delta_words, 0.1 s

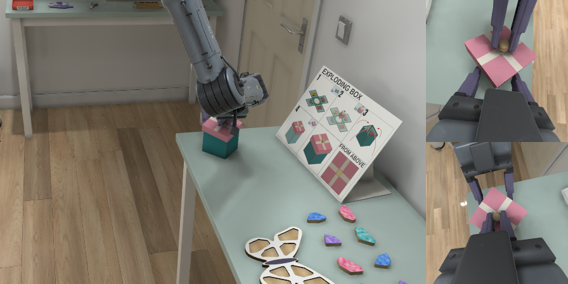R 104 837 1562, -17 77 61, 97 1 26, 18. L 88 882 1619, 19 73 -66, -96 1 -27, 70. Base. Camera 956, 4 51 86, 100 -8 0

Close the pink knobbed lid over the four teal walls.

R down 3 away 2 tipnear 2 tipright 1 close 18 L left 2 away 6 tipaway 0 close 1 B500500500
